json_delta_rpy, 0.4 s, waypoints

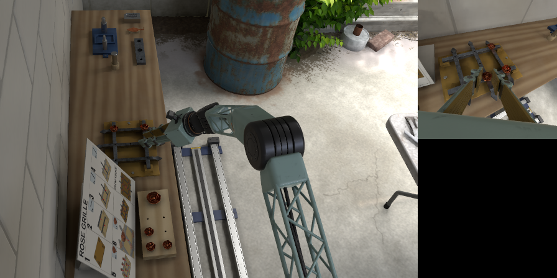R 1087 341 800, 36 61 -71, 86 -50 0, 29. Base. Camera -32 452 2185, 61 -20 -77, -17 -98 11

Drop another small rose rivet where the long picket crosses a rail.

{"arm": {"position": {"x": -0.7, "y": 0.1, "z": 0.1}, "rotation": {"roll": -0.1, "pitch": 0.2, "yaw": 0.0}, "grip": 0.24}}
